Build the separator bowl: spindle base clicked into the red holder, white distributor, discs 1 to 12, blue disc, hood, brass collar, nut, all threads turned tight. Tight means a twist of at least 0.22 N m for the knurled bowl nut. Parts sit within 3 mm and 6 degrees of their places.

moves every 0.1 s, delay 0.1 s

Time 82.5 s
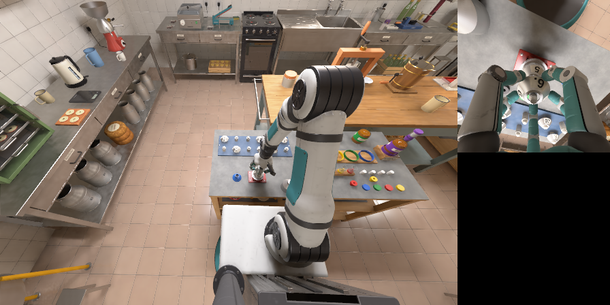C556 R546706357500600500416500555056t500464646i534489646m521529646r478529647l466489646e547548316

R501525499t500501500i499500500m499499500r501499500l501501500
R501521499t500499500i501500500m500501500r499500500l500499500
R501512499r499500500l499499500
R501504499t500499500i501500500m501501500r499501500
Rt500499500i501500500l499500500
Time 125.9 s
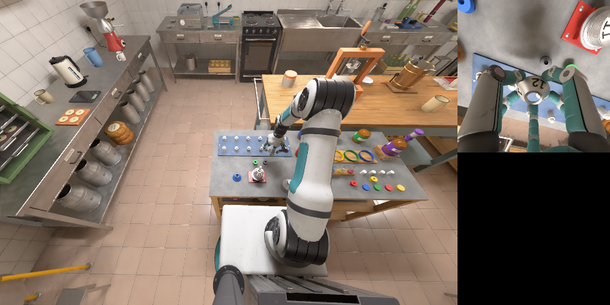C556 R568703390500600501416500555056t500464646i534489646m521529646r478530646l466489646e559562329

R472476457
R472479456
R471484456
R471490456
R475495461
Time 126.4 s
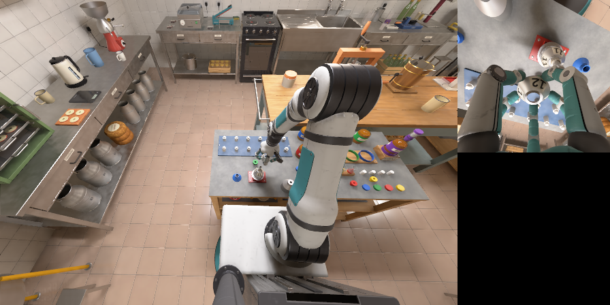C556 R553692368500600501416500555056t500464646i534489646m521529646r478530646l466489646e551545313

R483498471
R490499483
R496500492
hold
hold
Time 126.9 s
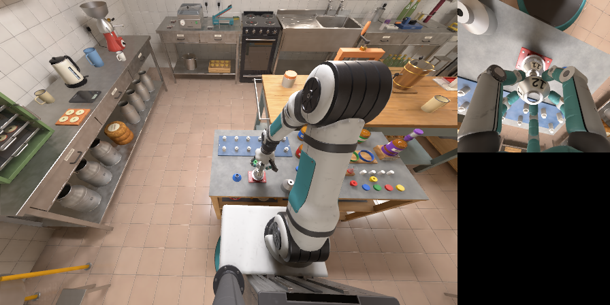C556 R546692357500600500416500555056t500464646i534489646m521529646r478530646l466489646e547541306

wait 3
R502499499
Rm498496499
hold
hold
R501505499
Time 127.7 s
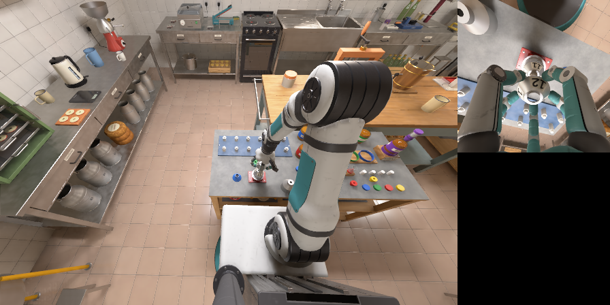C556 R546692357500600500416500555056t500464646i534489646m521529646r478530646l466489646e547541307

R501513499
R501524499
R500532499
R500532499
R501526499t500501499i497500499m498497499l503501499
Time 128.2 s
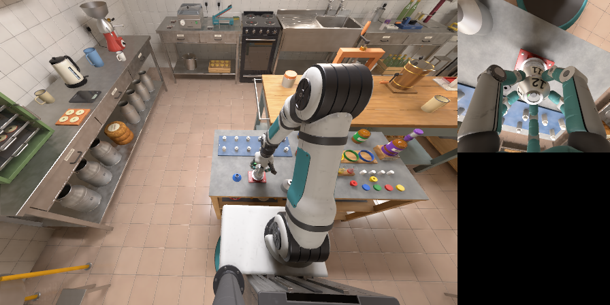C556 R546702357500600500416500555056t500464646i534489646m521529646r478530646l466489646e547546315

R501519499t500501500i499500500m499499500r501499500l501500500
R501514499t500499500i501500500m500501500r500501500l499500500
R501507499r499501500
Rt500499500i501500500m501501500r499501500l499500500
Rt500499500i501500500m501501500r499501500
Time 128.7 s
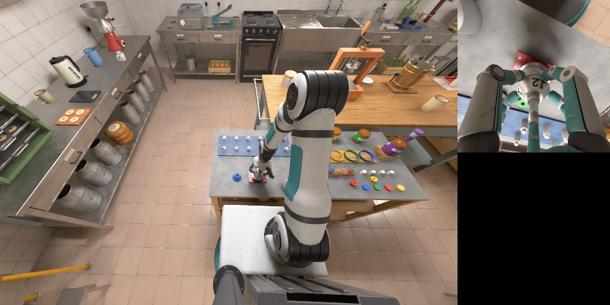C556 R546712357500600500416500555059t500463646i535489646m522530647r478531646l464489647e547553323

Rt500497500i503499500m502502500r498502500l497499500
Rt500497500i504499500m502503500l496499500
Rt500497500m502503500r499502500
R500498499l498499500
R500492499
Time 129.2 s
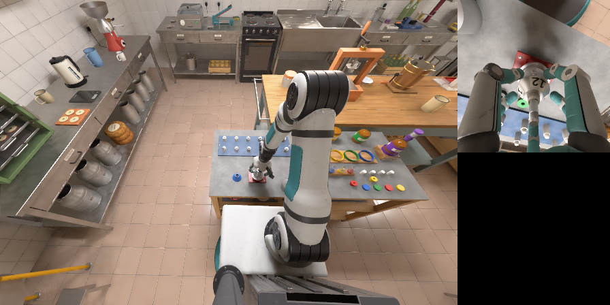C556 R546712357500600500416500555065t500459646i539488646m524533647r476533646l461488647e547553323

R501483499r499501500
R501468499
R498457499t500501500i499500500m498498500r501499500l502501500
R484462498t500504500i496501500m496495500r503496500l505502500
R468477498t500508500i492502500m495493500r505493500l508503500
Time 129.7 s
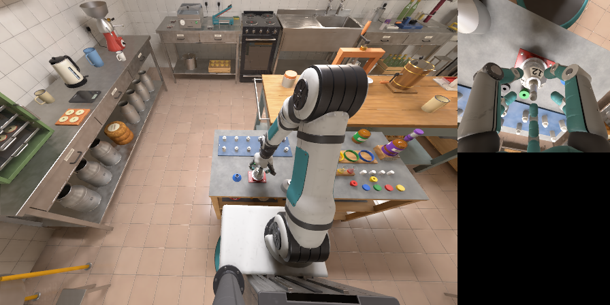C556 R546699357500600500416500555067t500459646i539487646m524533647r475534646l460487647e546545313

R457499499t500510500i490503500m497496500r506491500l510503500
R455517499t500504500i496501500m497495500r503496500l505502500
R460531499t500504500i496502500m497496500r503496500l504501500
R465538499i497501499m497496499r502497499l504501499
R469541498t500503499i495502498m497496498r503496498l506502498
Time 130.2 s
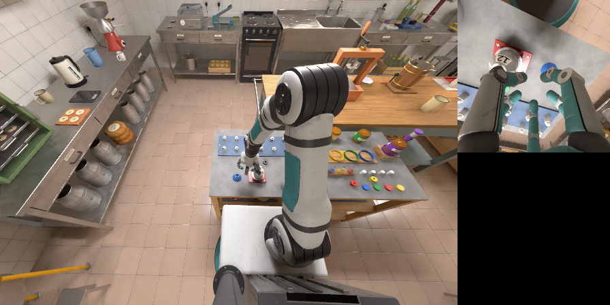C556 R525701357501600500416501555048t500468646i531490646m519526647r481526646l470490647e535547314

R473539498t500501500i499500500m499499500r501499500l501500500
R482530498t500501500i498501500m498497499r501498500l502501499
R492520498t500499501i502499501m501501501r499501501l498499501
R498510499t500501500i499500500m499499500r501499500l501500500
Rt500500501i501500501m501502501r499501501l498499501
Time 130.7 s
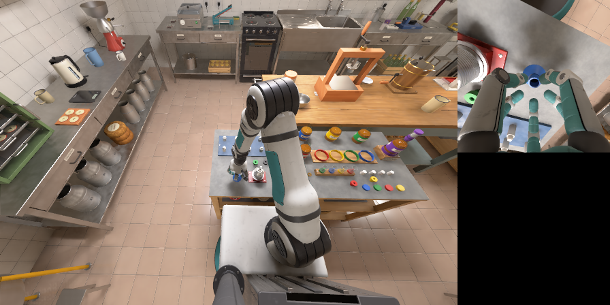C556 R514719356500600500416501555041t500471646i527491646m516522646r483522646l474492646e525560325

R501499499
hold
R501500499
R501506499
R500512500
R500515500
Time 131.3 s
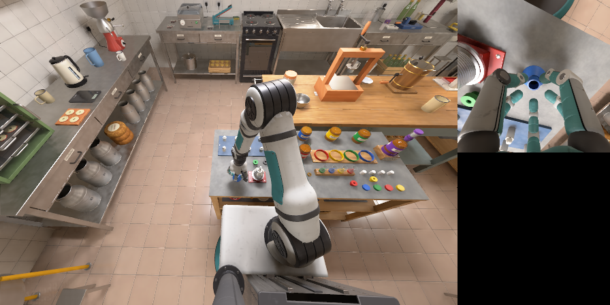C556 R513721357500600500416500555043t500470647i528491647m517524647r483523647l472491647e524561326

R501514499
R501509499
hold
hold
hold
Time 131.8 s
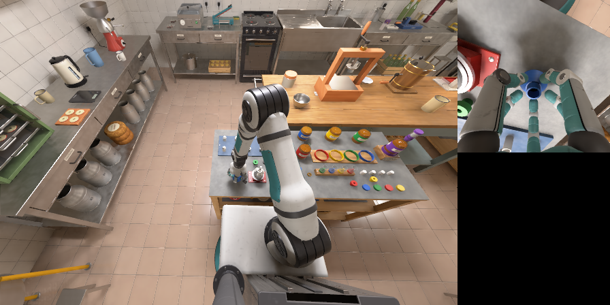C556 R513727357500600500416500555043t500470647i528491647m517524647r483523647l472491647e523566330

Rt500505500i496501500m498497500r502497500l503501500
Rt500508500i493502500m496494500r504494500l507502500
Rt500511500i490503500m494492500r506492500l509503500
Rt500506500i495502500m497495500r504496500
Rt500505500i494502500m497495500r504495500l505502500
Rt500503499i497501499m498497499r502497499l502501499
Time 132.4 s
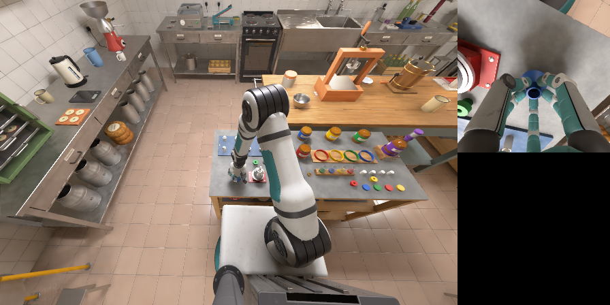C556 R513727357500600500416500555025t500481647i520494647m513517647r487517647l480493647e523566330

Rt500507497i492502496m494493496r505493496l507502496
Rt500510494i488504493m491489492r508489492l512504493
R501495499t500511493i487504492m491488491r509488491l513504492
R501489499
R502478499
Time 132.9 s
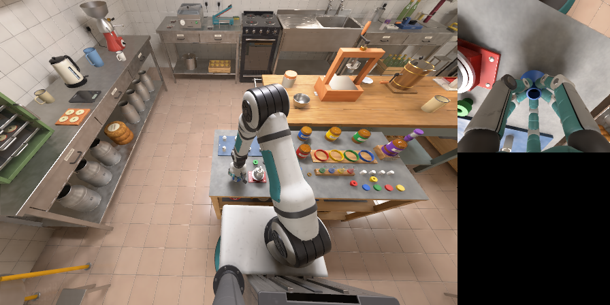C556 R513726357500600500416500555021t500483646i517494646m511515646r489515646l482494646e523566329

R504465499t500510495
R510456500l512504494
R519455499
R525456499
R528457500
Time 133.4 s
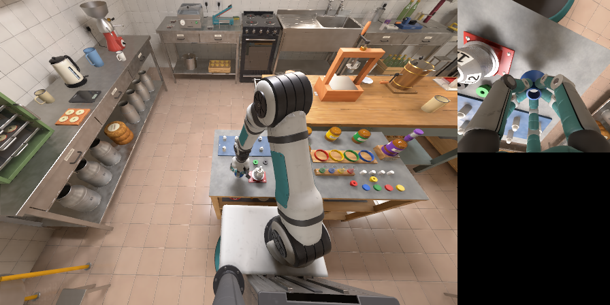C556 R517708357500600500416500555021t500483646i517494645m511515646r489515646l482494646e530552319

R530459500
R534463500
R539471500
R543482500
R539492500
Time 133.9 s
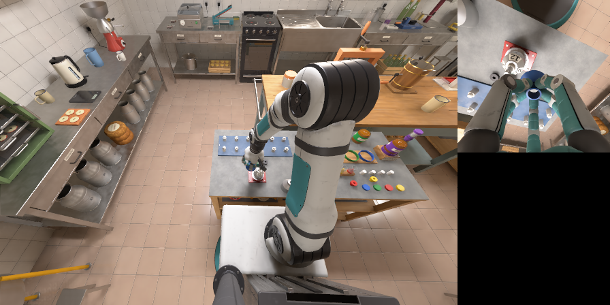C556 R534689357500600500416500555021t500483646i517494645m511515646r489515646l482494646e542539304

R528498500i489505494r508488492
R516500499
hold
R502499499
hold
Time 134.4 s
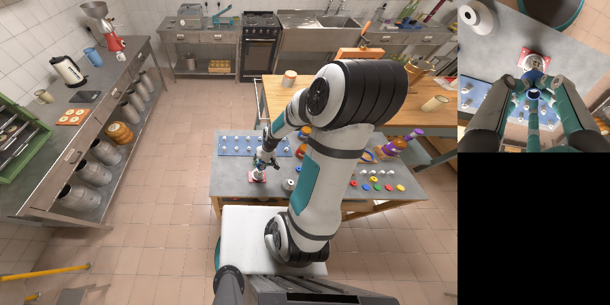C556 R546687357500600500416500555021t500483646i517495645m511515646r489515646l482494646e547538302

hold
R500506499
R500513499
R501523499
R501530499
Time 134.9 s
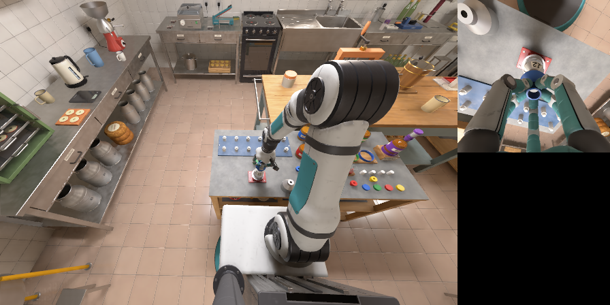C556 R546691358500600500416500555021t500483646i517495645m511515646r489515646l482494646e547540305

R501530499
R501523499
R501516498
R501511498t500508496i492503496m493492495r507491494l509503495
R501506499t500503499i497501499m498497499r502497499l503501499
